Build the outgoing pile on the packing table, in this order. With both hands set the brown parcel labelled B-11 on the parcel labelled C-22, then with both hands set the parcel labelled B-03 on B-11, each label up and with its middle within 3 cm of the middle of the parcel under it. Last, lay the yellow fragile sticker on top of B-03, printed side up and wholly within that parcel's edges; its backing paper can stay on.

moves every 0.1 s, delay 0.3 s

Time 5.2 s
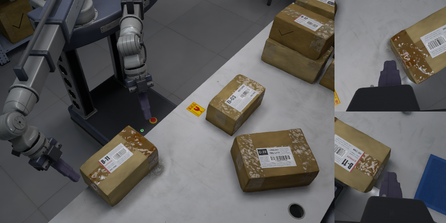C552 R432706349548587486471500404000e403651384 L481706404520587454408500461000e468651458

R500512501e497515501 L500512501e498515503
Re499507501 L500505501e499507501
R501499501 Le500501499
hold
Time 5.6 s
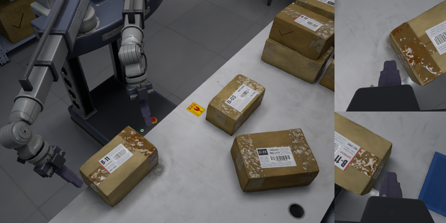C552 R431714349549586485471500404000e402660384 L481714404521586453408500461000e468660459

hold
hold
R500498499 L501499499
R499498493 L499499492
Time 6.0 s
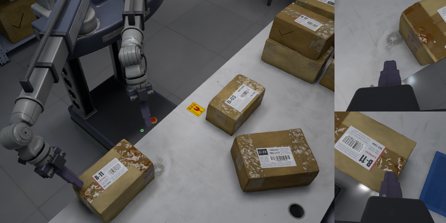C552 R432715349549586485471500404000e402661384 L481714404521586453408500461000e468661459

R497498485 L497499485
R494499478 L495499477
R493499475500501500500 L495499474500501500500
R495498478 L496499477
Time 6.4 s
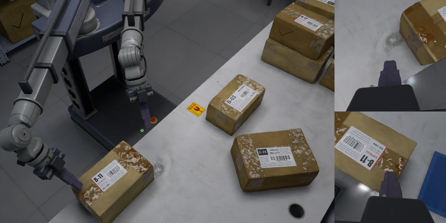C552 R431714347549586485471500404000e402661382 L480714402521586453408500461000e467661458

R497498485 L497499484
R498498493 L498498493
L499498499
hold
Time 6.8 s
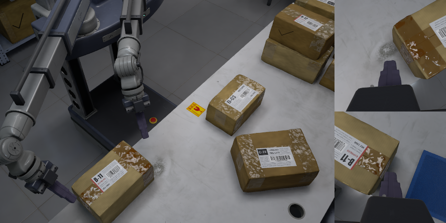C552 R428715337549586485470501404000e399661373 L478714392520586453408500461000e466661448

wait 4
L502498501
hold
hold
hold
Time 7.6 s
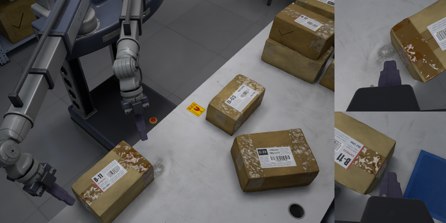C552 R428714336549586485470500404000e399661371 L478714391520586452408500461000e465661446

R501501500 L500501501
R501507500e500508500 L500507501e500508500
R501515501e500516500 L500516501e500516499
R500522501e501521500 L500523500e500521498
R500526501e502523499 L501526500e501523497
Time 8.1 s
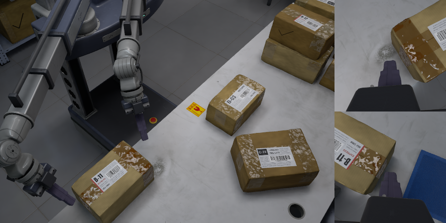C552 R428715336549586485470500404000e399661371 L478715391520586452408500461000e465661446

R500526500e503522499 L501526501e501522497
R501524501e501522499 L500524501e500522499
R501519501e498522501 L500519501e498522503
R500510501e497513501 L500510501e499513503
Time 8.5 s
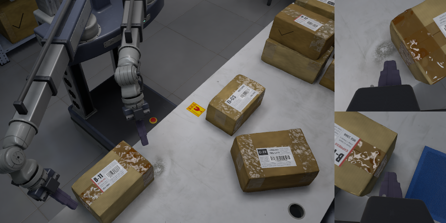C552 R428725336548586485470500404000e399672370 L478725391520586454408500461000e466672445

hold
hold
hold
hold
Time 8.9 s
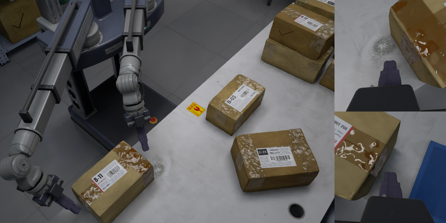C552 R428732336549586485470500404000e399678371 L478732391520586453408500461000e465678446

R507498503 L495499491
R512498506500499500500 L490498484500499500500
R511499507 L490499485
R508498507 L493499491
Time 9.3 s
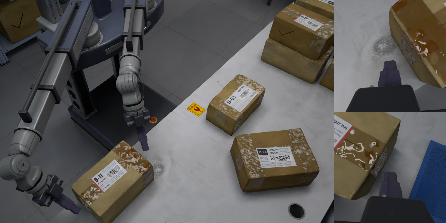C552 R428732336549586485470500404000e399677371 L478731391520586453408500461000e465677446

R507498508 L494498494
R507498509 L494498494
L494498494
hold
